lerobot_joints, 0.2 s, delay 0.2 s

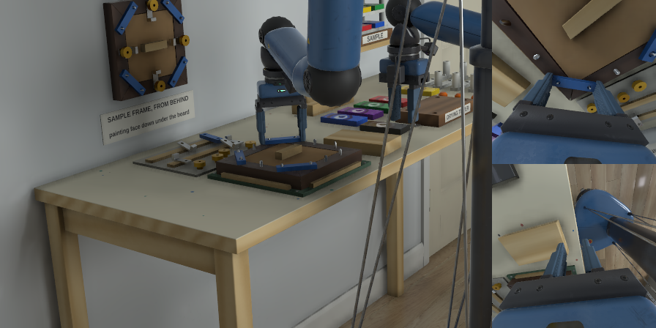R joints -26 -28 135 0 -107 -74, 239 -140 85, 0 0 -100, -99 -17 0, 32. L joints -25 3 101 0 -103 -10, 421 52 51, 2 -2 -100, 58 82 0, 78. Torso joints 727. Base. Camera -863 1221 500, 74 -61 -28, -65 -76 -6
{"right_j1.pos": -25.6, "right_j2.pos": -28.1, "right_j3.pos": 134.7, "right_j4.pos": -0.1, "right_j5.pos": -106.6, "right_j6.pos": -74.1, "right_grip.pos": 34, "left_j1.pos": -25.4, "left_j2.pos": 3.0, "left_j3.pos": 101.5, "left_j4.pos": 0.4, "left_j5.pos": -102.8, "left_j6.pos": -9.7, "left_grip.pos": 83, "t1.pos": 726.7, "forward.pos": 0.0, "left.pos": 0.0, "turn_left.pos": 0.0}

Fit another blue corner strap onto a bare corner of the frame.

{"right_j1.pos": -25.5, "right_j2.pos": -28.0, "right_j3.pos": 134.7, "right_j4.pos": -0.1, "right_j5.pos": -106.8, "right_j6.pos": -74.2, "right_grip.pos": 34, "left_j1.pos": -25.5, "left_j2.pos": 2.9, "left_j3.pos": 100.9, "left_j4.pos": 0.2, "left_j5.pos": -102.3, "left_j6.pos": -9.6, "left_grip.pos": 72, "t1.pos": 726.1, "forward.pos": 0.0, "left.pos": 0.0, "turn_left.pos": 0.0}
